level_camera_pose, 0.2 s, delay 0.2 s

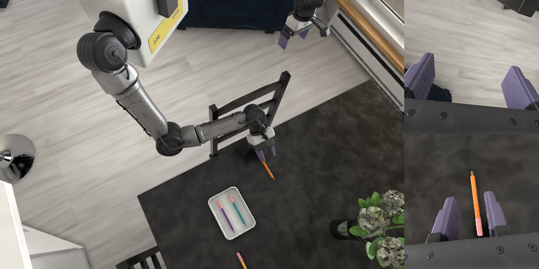R 259 953 273, 36 62 -70, -89 0 -45, 36. L 358 788 695, -1 99 -13, -84 -8 -54, 94. Base. Camera 1774, 1 94 35, 100 -1 0
R565738318536562430411500455036 L590697424499599487416492446094 B500500500

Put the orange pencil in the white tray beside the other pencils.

R566742316536562430411500454030
